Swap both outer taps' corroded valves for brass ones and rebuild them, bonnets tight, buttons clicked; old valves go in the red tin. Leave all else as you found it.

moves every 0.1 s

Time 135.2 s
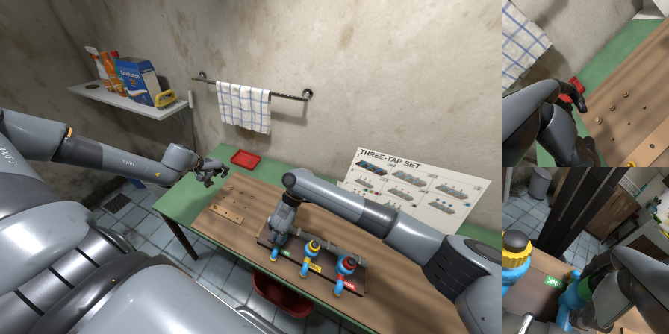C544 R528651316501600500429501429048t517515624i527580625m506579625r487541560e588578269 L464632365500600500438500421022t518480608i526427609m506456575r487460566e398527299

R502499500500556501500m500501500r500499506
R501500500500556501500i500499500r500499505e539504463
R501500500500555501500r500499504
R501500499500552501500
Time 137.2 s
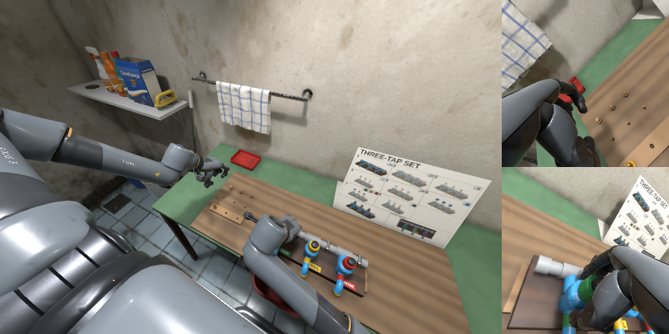C544 R528651316500600500578500563048t517514624i526579625m506579625r487540567e567621233 L464632365500600500438500421022t518480608i526427609m506456575r487460566e398526299

Rt500504500i500495500m500496500
R499500500500499499500t500505500i499494500m500494500
R500500500500497500500t500505500e506498502
R501500500500495500500t501500500m500499500
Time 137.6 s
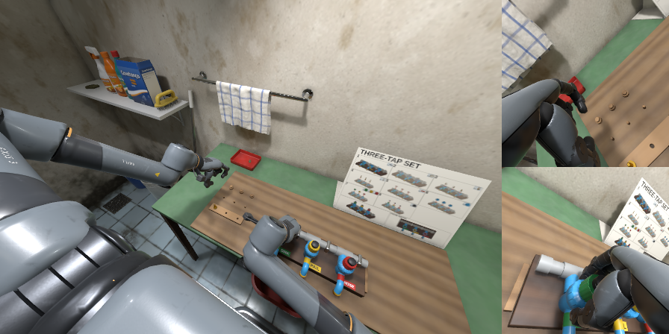C544 R528651315500600500576500565040t517517624i526575625m506573625r487540567e568621233 L464632365500600500438500421022t518480608i526427609m506456575r487460566e399526299

R501499500500492500500t501507499i500495499m500497499r500500499
R501499500500487500500t501515497i499492498m500494498r500500497
R501500500500479500500t500520496i499490498m500492497
R501499501500466500500r500500497
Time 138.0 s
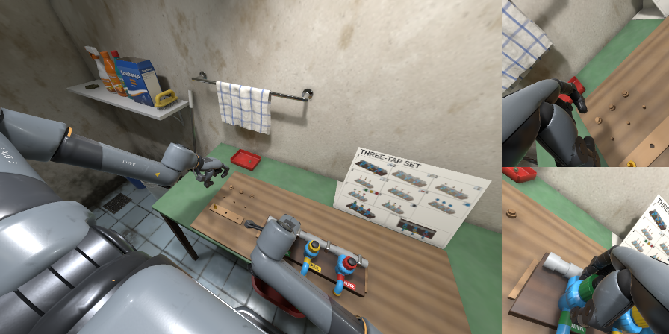C544 R528651316500600499556500583036t517519623i526573625m506571624r487540564e575620232 L464632365500600500438500421022t518480608i526427609m506456575r487460566e399526299

R501499501500456500500t501520496i499489498m500493498r500500497e548481491
R502499501500449500500r500500497
R502499501500445500500r500500497
R501498501501444501500t501518496i499490498r500500497e549460504
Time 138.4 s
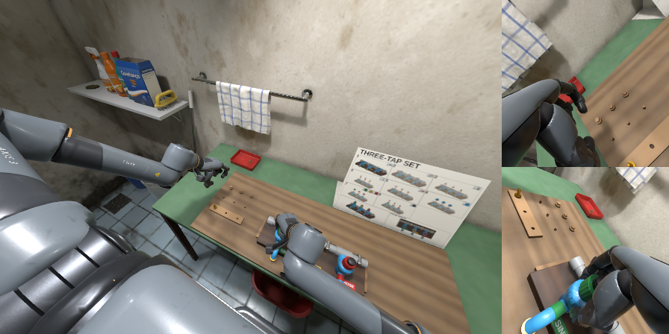C544 R528651316501600499483501599036t517520623i526573625m506571624r487540560e594610229 L464632365500600500438500421022t518480608i526427609m506456575r487460566e398527299

R501498501501445501500t500516497m500494499
R501498501500447501500t500515497i499491498r500501498
R501498501500449500500t501514498i499492499m500495499r500501498
R501498501500452500500t501512498
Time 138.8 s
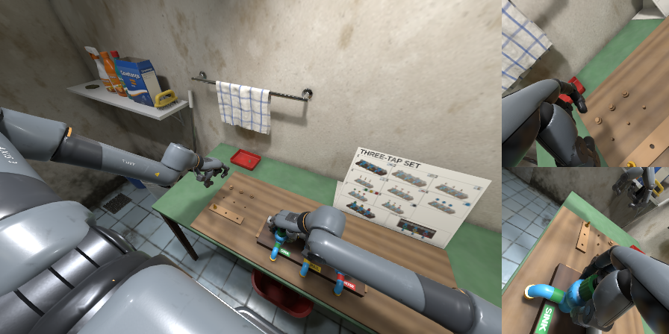C544 R528651316501600500418501558036t517520623i526574625m506572624r487541558e609588239 L464632365500600500438500421022t518480608i526427609m506456575r487460566e399526299

R501498502500453500500t501511498r500501499
R501498502500453500500t500510499i500493499m500496499e490475534
R501498502500451500500t499508499m500497499r500502499
R500498501500448500500t499507499i500494499
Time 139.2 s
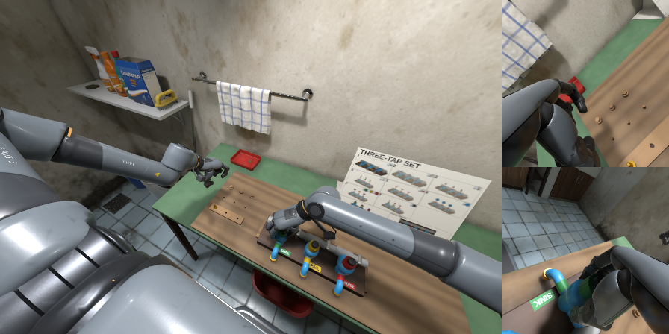C544 R528651316501600500400501490037t517520624i526574625m506572625r486543556e606577254 L464632365500600500438500421022t518480608i526427609m506456575r487460566e399526299

R500498501499446500500t499505499i500494499m500497499
R499499501499445499500t499504499i500495499m500497499r500500501
R499499500500444499500r500499502
R499499500500443499500t499506499i500493499m500496499e457491531
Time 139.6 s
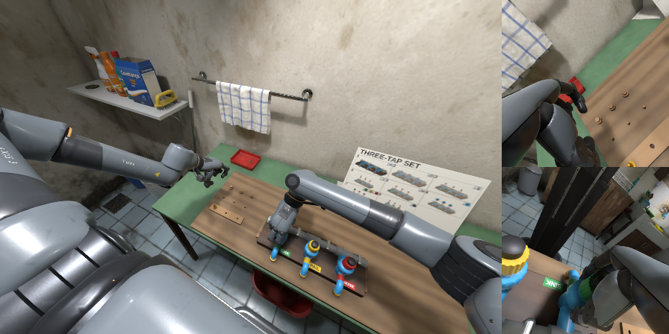C544 R528651316500600500440500420038t517519624i526574625m506572624r486543558e591577268 L464632365500600500438500421022t518480608i526427609m506456575r487460566e399526299

R499499500500443499500t500511498i499491498m500494498
R500499500500449499500t501516497i499489498m500493498r500500499
R500499500500460499500i499490498
R500499500500473499500e484493508
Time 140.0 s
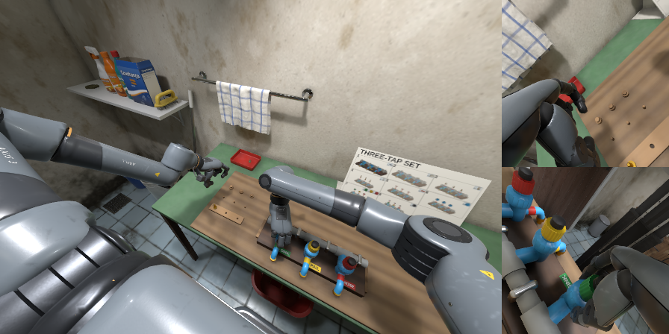C544 R528651316499600499502499400036t516520623i526574625m506572624r487542557e576575276 L464632365500600500438500421022t518480608i526427609m506456575r487460566e399526299

R500499500500487499500t500512498i499492499m500494499
Ri499491499
Rt500508499i500493499m500496499r500501499
Ri500494499m500497499
Rt500504499i500497499m500498499
